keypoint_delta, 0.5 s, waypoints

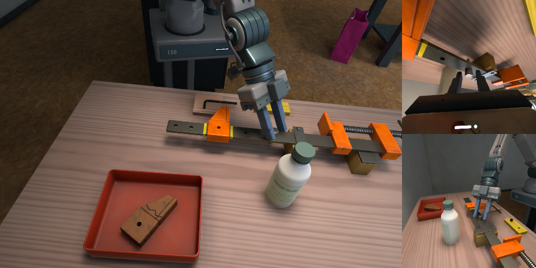R 191 399 378, 40 80 -45, 75 0 66, 32. Camera 475, 4 74 67, 100 -5 0

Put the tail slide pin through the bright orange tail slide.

R501502498513500512485501489
